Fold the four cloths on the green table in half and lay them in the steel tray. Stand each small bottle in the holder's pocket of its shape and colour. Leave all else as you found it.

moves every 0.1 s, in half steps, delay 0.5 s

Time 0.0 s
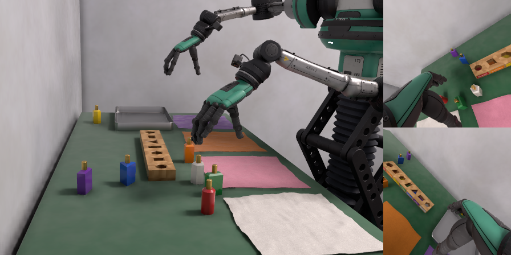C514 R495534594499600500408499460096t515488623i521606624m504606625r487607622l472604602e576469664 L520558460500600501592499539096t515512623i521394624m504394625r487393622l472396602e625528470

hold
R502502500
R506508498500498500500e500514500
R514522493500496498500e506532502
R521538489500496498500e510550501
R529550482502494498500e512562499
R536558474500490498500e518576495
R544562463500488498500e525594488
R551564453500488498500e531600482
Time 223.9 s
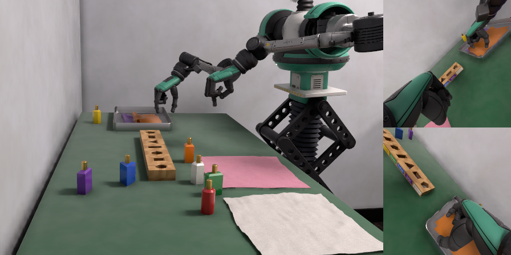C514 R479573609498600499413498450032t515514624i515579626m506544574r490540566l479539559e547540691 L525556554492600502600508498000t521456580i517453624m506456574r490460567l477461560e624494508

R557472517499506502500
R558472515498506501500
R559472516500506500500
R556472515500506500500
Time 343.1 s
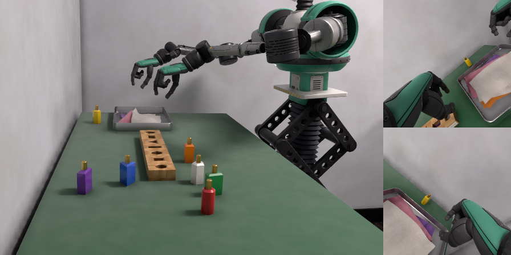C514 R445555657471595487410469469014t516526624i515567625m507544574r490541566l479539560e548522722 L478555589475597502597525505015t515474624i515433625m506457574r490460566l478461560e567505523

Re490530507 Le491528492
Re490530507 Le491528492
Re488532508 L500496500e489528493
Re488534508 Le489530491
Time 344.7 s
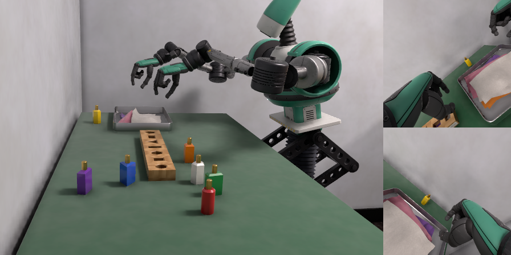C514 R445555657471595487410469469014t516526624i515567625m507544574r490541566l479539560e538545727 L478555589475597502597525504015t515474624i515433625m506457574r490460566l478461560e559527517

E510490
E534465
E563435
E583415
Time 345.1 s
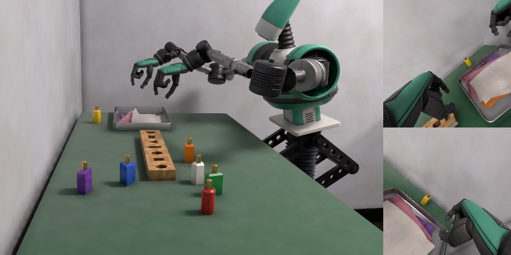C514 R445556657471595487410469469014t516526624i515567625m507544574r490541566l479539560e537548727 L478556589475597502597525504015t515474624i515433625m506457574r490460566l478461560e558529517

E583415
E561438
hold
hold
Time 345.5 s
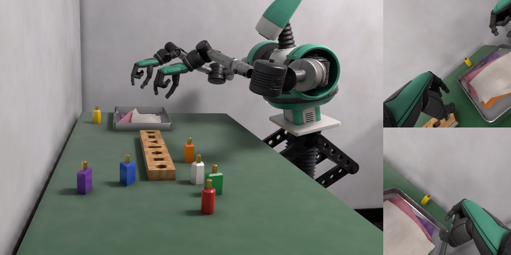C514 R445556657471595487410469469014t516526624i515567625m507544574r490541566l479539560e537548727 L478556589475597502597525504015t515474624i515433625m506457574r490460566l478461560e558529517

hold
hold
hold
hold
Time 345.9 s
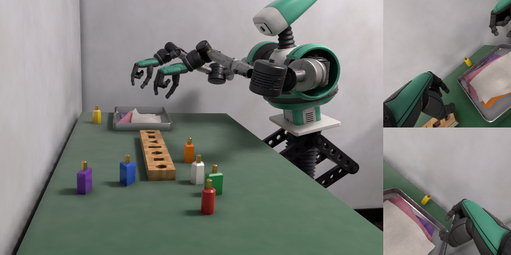C514 R445556657471595487410469469014t516526624i515567625m507544574r490541566l479539560e537548727 L478556589475597502597525504015t515474624i515433625m506457574r490460566l478461560e558529517

hold
B501501507
B503504523
B505506541
B506508552
B506508552
B505506543
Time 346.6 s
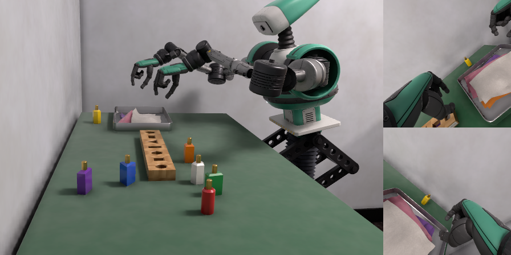C514 R445556657471595487410469469014t516526624i515567625m507544574r490541566l479539560e537548727 L478556589475597502597525504015t515474624i515433625m506457574r490460566l478461560e558529517

B503503526
hold
hold
hold
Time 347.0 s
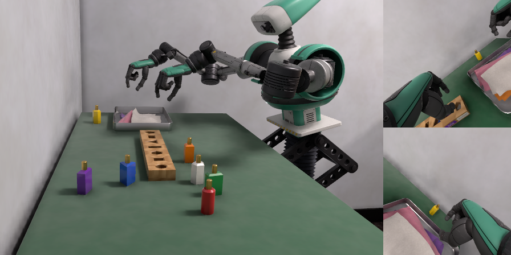C514 R441556636473595484414469460014t516526624i515567625m507544574r490541566l479539560e526548715 L481556572475597499596525514015t515474624i515433625m506457574r490460566l478461560e568529509

hold
hold
hold
hold
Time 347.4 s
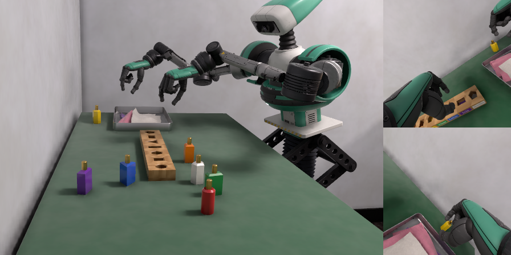C514 R440556618474595482418469453014t516526624i515567625m507544574r490541566l479539560e517548705 L485556558475597498594525523015t515474624i515433625m506457574r490460566l478461560e578529503

hold
Rt499499500i500502501m500500501
Rt499491501i500511502m499501510
Rt499478502i502521502m498514535
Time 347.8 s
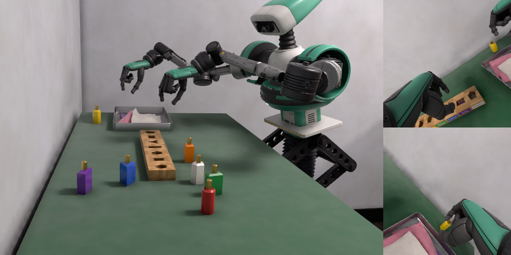C514 R440556619474595482418469453014t516526624i515567625m507544574r490541566l479539560e518548705 L485556559475597497594525522015t515474624i515433625m506457574r490460566l478461560e578529503

Rt500469500i505529500m497542548
Rt501471497i507526497m499557538
Ri506516497m502542517
Ri504507498m502525501
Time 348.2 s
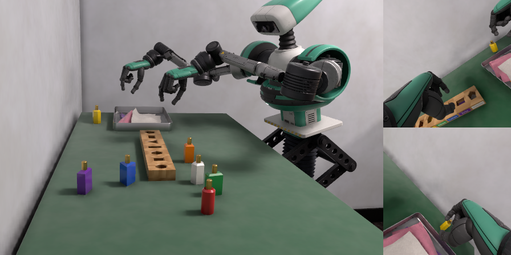C514 R440556619474595482418469453016t515526624i515569626m507543574r490541566l479539560e518548705 L485556559475597497594525522015t515474624i515433625m506457574r490460566l478461560e578529503

Rt500497499m502511499
hold
hold
hold
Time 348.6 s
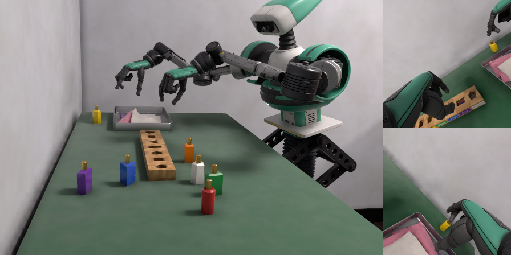C514 R440556619474595482418469453079t515496625i520599626m504580624r490541566l479539560e518548705 L485556559475597497594525522015t515474624i515433625m506457574r490460566l478461560e578529503

hold
hold
hold
hold
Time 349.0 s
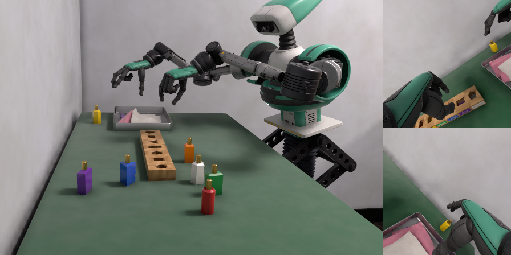C514 R440556619474595482418469453096t515488623i524606624m507606625r490541566l479539560e518548705 L485556559475597497594525522015t515474624i515433625m506457574r490460566l478461560e578529503

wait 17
R492500499501504496500t500507502i500498501m500498500
R479502500502508492500t500513502i500492501m500492500
R466504500505512491500t500516501i500489501m500488500
R458506499506516489500t500512500i500488500m500488500
R456508500507518485500t500509500i500489500m500488500
R456506500507518485500t500511500i500489500m500488500
R454506500508518488500t500514500i500488500m500488500
R454506500508518488500i500489500m500488500
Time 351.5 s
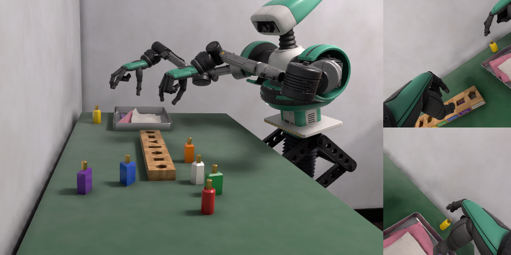C514 R437556619477596484415472456088t515497625i524600626m507601625r490541566l479539560e516547703 L485556559475597497594525522015t515474624i515433625m506457574r490460566l478461560e578529503

R454506500507518485500t500499500i500499500m500499500
R456508500507518485500t500508499i500495500m500495499r500500499l500500499
R458512499508516488500t500500499i500497500m500497500r500499500l500499500
R458516499505514491500t500503500i500495500m500495500
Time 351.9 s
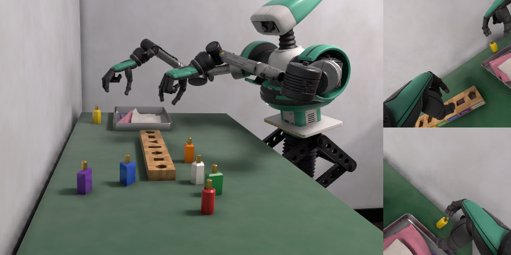C514 R428558619486599491407484466059t515511625i524585626m506585625r490541566l479539560e511546693 L485556559475597497594525522015t515474624i515433625m506457574r490460566l478461560e578529503

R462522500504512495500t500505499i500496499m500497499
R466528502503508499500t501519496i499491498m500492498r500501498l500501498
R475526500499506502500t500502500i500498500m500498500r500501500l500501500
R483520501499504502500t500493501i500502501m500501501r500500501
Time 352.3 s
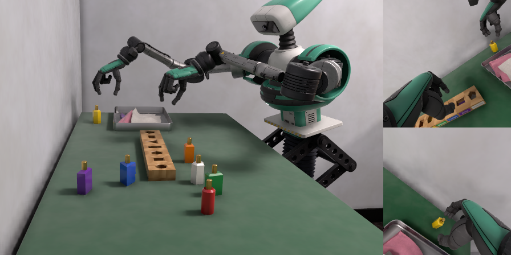C514 R418560620497600498403496478043t515520624i524577626m506578625r490541565l479539559e506541680 L485556559475597497594525522015t515474624i515433625m506457574r490460566l478461560e578529503

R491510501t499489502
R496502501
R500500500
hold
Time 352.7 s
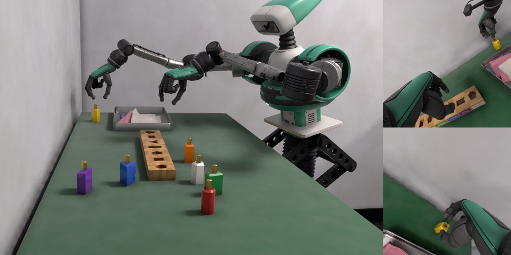C514 R411566620501600500401501485024t516531622i523570624m506571624r490540565l479539558e505536668 L485556559475597497594525522015t515474624i515433625m506457574r490460566l478461560e578529503

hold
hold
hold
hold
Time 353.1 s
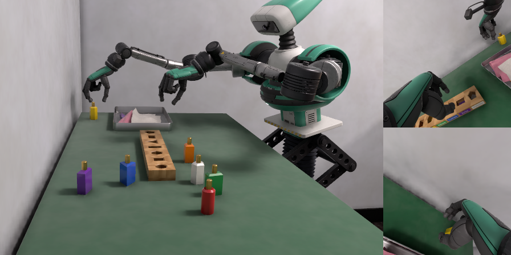C514 R409568620500600500401500486037t515521624i524573626m506573625r490540566l478539559e505536666 L485556559475597497594525522015t515474624i515433625m506457574r490460566l478461560e578529503

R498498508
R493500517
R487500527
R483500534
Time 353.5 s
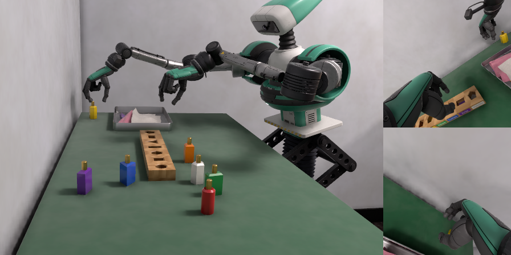C514 R409568620500600500401500486037t515521624i524573626m506573625r490540566l478539559e505536666 L485556559475597497594525522015t515474624i515433625m506457574r490460566l478461560e578529503

R481500538
R483500539
R483502539
R483502539
R483502539
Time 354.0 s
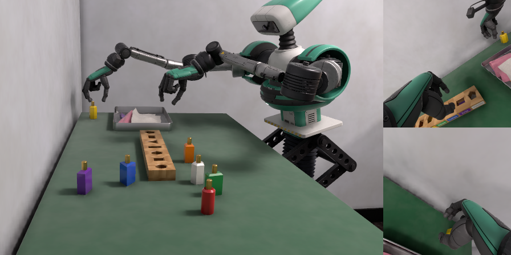C514 R408568623500600500401500486037t515521624i524573626m506573625r490540566l478539559e505536666 L485556559475597497594525522015t515474624i515433625m506457574r490460566l478461560e578529503

R483500539
R486500529
R491500520
R494500511
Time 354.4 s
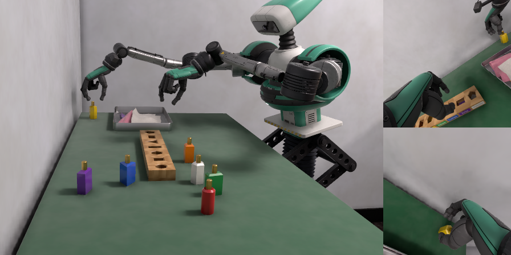C514 R403569632500600500401500486037t515521624i524573626m506573625r490540566l478539559e505534667 L485556559475597497594525522015t515474624i515433625m506457574r490460566l478461560e578529503

hold
hold
hold
hold
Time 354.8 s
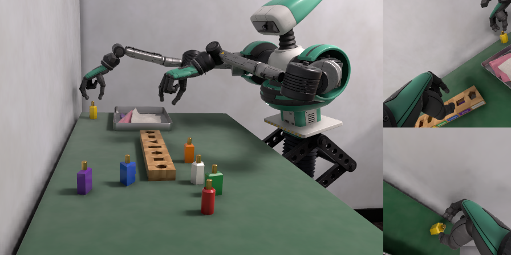C514 R400569639501600500401500486037t515521624i524573626m506573625r490540566l478539559e504531666 L485556559475597497594525522015t515474624i515433625m506457574r490460566l478461560e578529503

R500502500t500503500i500497500m500497500
R500508500t500505500i500494500m500495500
R500512500t500505500
R500516500i500498500m500499500
R500518500t501513497i499493498m500494498r500500498l500500498
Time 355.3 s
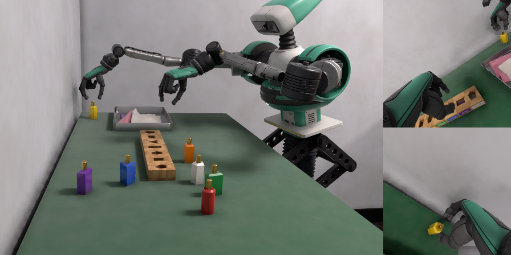C514 R399569640500600500401500486037t515521624i524573626m506573625r490540566l478539559e504530666 L485556559475597497594525522015t515474624i515433625m506457574r490460566l478461560e578529503

R500518500t500501500i500498500m500499500r500501500l500499500
R499514502t501508498i500495499m500495499r500500499l501500499
R500510500t499495501i501503500m500501501r500500501l501500501
Ri500502500
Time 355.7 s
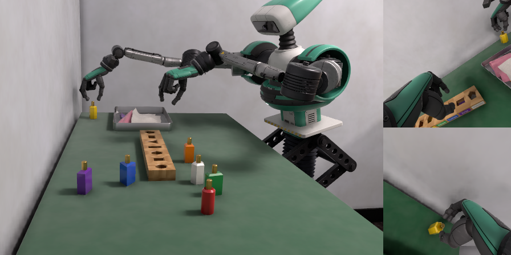C514 R399571640500600500401500486029t515525624i524568626m506569625r490540566l478539559e504531665 L485556559475597497594525522015t515474624i515433625m506457574r490460566l478461560e578529503

Ri500503501l500500501
hold
hold
hold
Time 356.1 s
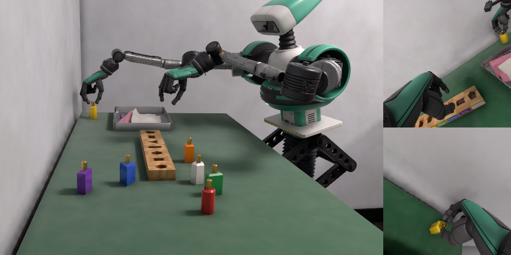C514 R399575640500600500401500486019t515531623i523564625m506566625r490540565l479539559e505533665 L485556559475597497594525522015t515474624i515433625m506457574r490460566l478461560e578529503

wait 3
Rt500504500i500494500m500495500
hold
Ri500494499m500495500
Rt500503500i500494499m500495500
Rt500503500i500495500m500495500
Rm500495500
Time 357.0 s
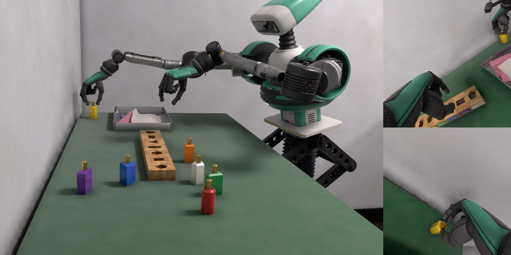C514 R399575640500600500401500486024t515527624i524567626m506567625r490540566l479539560e505533665 L485556559475597497594525522015t515474624i515433625m506457574r490460566l478461560e578529503

Rt500503500i500496500m500495500
Rt500503500i500495500m500495500
Rt500499500i500495500m500499500
Rt500503499i499499499m500499499
